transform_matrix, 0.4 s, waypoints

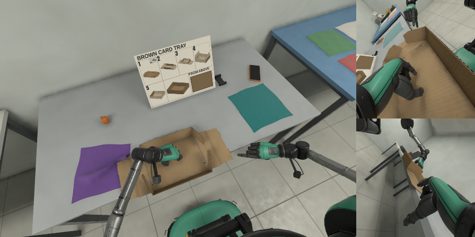R 342 -271 798, 42 46 -78, 13 82 56, 72, tips 15 -13 123, 15 105 124, 6 44 75, -10 40 66, -21 39 60. L 436 84 817, 0 0 -100, -6 100 0, 27, tips 15 -18 124, 15 -75 125, 6 -44 73, -10 -40 64, -21 -39 58. Base. Camera 201 111 1601, 49 -15 -86, -34 -94 -4
right matrix: -0.900 0.129 0.416 0.342 0.332 0.821 0.464 -0.271 -0.281 0.556 -0.782 0.798; gripper: 0.072; thumb: 0.015 -0.013 0.123; index: 0.015 0.105 0.124; middle: 0.006 0.044 0.075; ring: -0.010 0.040 0.066; little: -0.021 0.039 0.060
left matrix: -0.998 -0.062 0.003 0.436 -0.062 0.998 0.002 0.084 -0.004 0.002 -1.000 0.817; gripper: 0.027; thumb: 0.015 -0.018 0.124; index: 0.015 -0.075 0.125; middle: 0.006 -0.044 0.073; ring: -0.010 -0.040 0.064; little: -0.021 -0.039 0.058
base: 0.000 0.000 0.000

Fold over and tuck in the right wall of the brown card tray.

right matrix: -0.890 0.133 0.436 0.343 0.342 0.826 0.447 -0.268 -0.301 0.547 -0.781 0.770; little: -0.021 0.039 0.059
left matrix: -0.998 -0.066 -0.008 0.434 -0.066 0.998 -0.003 0.085 0.008 -0.003 -1.000 0.804; thumb: 0.015 -0.017 0.125; index: 0.015 -0.076 0.125; little: -0.021 -0.040 0.057
